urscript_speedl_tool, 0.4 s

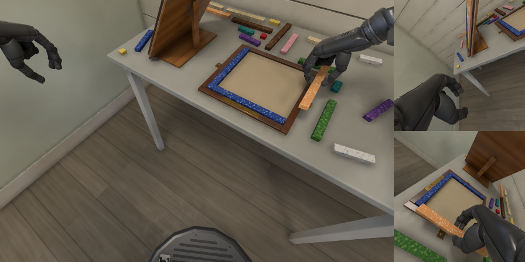R 329 366 400, 8 99 -13, -81 14 58, 18, tips 15 30 124, 24 63 125, 6 63 125, -10 40 60, -21 41 54. L -361 288 360, 0 100 0, -27 0 -96, 34, tips 15 -23 125, 24 -72 126, 7 -71 126, -10 -40 66, -21 -39 59. Base. Head 6 47. Camera 1240, -2 84 54, 100 2 0

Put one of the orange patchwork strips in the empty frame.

speedl(in_tool([0.022, 0.081, 0.021, 0.09, 0.03, -0.01]), a=5) # right
rq_move(246) # right
set_thumb([-0.003, 0.000, 0.000]) # right
set_index([0.000, 0.000, 0.000]) # right
set_middle([0.000, 0.000, 0.000]) # right
set_ring([0.000, 0.001, -0.003]) # right
set_little([-0.001, 0.002, -0.006]) # right
speedl(in_tool([-0.001, 0.000, 0.000, 0.00, 0.00, 0.00]), a=5) # left
rq_move(163) # left
set_thumb([0.000, 0.000, 0.000]) # left
set_index([0.000, 0.000, 0.000]) # left
set_middle([0.000, 0.000, 0.000]) # left
set_ring([0.000, 0.000, 0.000]) # left
set_little([0.000, 0.000, 0.000]) # left
set_base([0.000, 0.000, 0.000])
set_head([0.00, 0.00])
